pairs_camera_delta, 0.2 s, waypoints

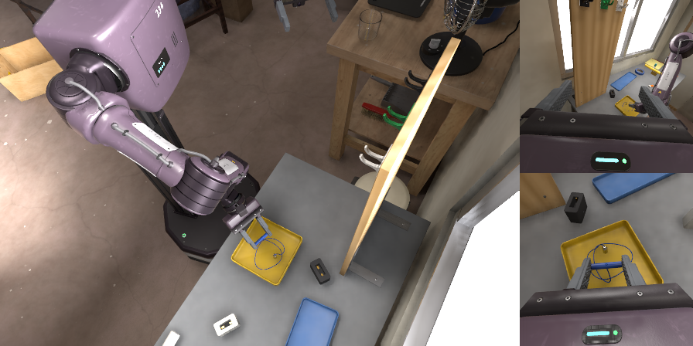R 3 198 1081, 54 78 31, -76 61 -23, 49. L 123 -371 870, 25 94 -23, -97 24 -10, 110. Camera 1117, -11 -46 -88

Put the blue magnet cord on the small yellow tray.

R: position x=+6 y=+17 z=+24 rotation rx=-0.2 ry=-1.0 rz=-1.7 grip=-9 | L: position x=+0 y=+0 z=+0
